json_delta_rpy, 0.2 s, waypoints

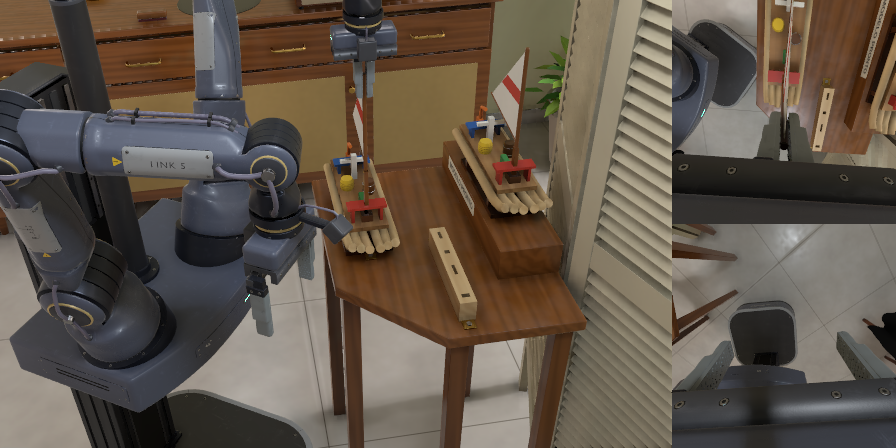R 407 -180 303, 0 0 -100, 0 -100 0, 110. L 309 324 356, -1 2 -100, 84 54 0, 7. Base. Camera 812 -841 990, -36 72 -59, 91 41 -4

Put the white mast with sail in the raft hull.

{"right": {"position": {"x": -0.2, "y": 0.1, "z": 0.1}, "rotation": {"roll": 0.0, "pitch": -0.1, "yaw": 0.0}}, "left": {"position": {"x": -0.6, "y": -0.5, "z": -5.7}, "grip": 0.00}, "base": {"forward": 0.0, "left": 0.1, "turn_left": 0.0}}
